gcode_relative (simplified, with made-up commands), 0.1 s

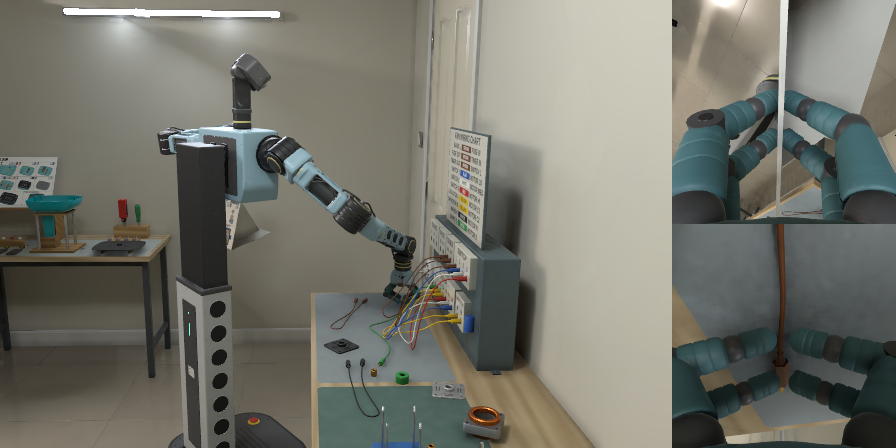R 476 -348 3, 6 6 -100, -67 74 0, 7, tips 19 -12 106, 19 11 105, -19 11 106, -19 -11 106. L 247 519 360, -25 0 -97, 97 0 -25, 0, tips 18 4 129, 19 -9 129, -19 -9 130, -19 3 129. Base. Camera -916 -1800 713, 59 78 -21, 80 -60 1

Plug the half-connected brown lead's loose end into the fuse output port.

T1 G91 G1 X-0.2 Y0.0 Z-2.3 A0.0 B0.0 C0.0 S14.1
